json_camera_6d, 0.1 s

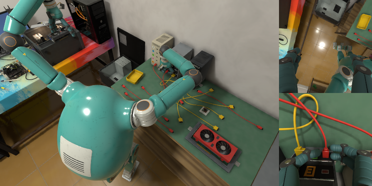R 211 -161 1246, 20 49 85, -77 -46 44, 21, tips 0 -20 130, 12 18 130, -12 19 130. L -452 -361 944, 4 62 79, 91 29 -28, 126, tips 0 75 145, 12 -74 147, -12 -74 147. Base. Camera 1722, -4 -62 -79
{"right": {"position": [0.211, -0.161, 1.246], "rotation": [-0.607, 0.739, -0.291, -0.770, -0.458, 0.445], "gripper": 0.021, "thumb": [0.000, -0.020, 0.130], "index": [0.012, 0.018, 0.130], "middle": [-0.012, 0.019, 0.130]}, "left": {"position": [-0.452, -0.361, 0.944], "rotation": [0.405, -0.731, 0.549, 0.913, 0.295, -0.281], "gripper": 0.126, "thumb": [0.000, 0.075, 0.145], "index": [0.012, -0.074, 0.147], "middle": [-0.012, -0.074, 0.147]}, "base": [0.000, 0.000, 0.000]}

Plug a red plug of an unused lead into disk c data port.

{"right": {"position": [0.211, -0.161, 1.246], "rotation": [-0.607, 0.740, -0.290, -0.770, -0.458, 0.445], "gripper": 0.028, "thumb": [0.000, -0.023, 0.129], "index": [0.012, 0.022, 0.131], "middle": [-0.012, 0.022, 0.131]}, "left": {"position": [-0.452, -0.361, 0.944], "rotation": [0.405, -0.731, 0.550, 0.913, 0.295, -0.280], "gripper": 0.126, "thumb": [0.000, 0.075, 0.145], "index": [0.012, -0.074, 0.147], "middle": [-0.012, -0.074, 0.147]}, "base": [0.000, 0.000, 0.000]}
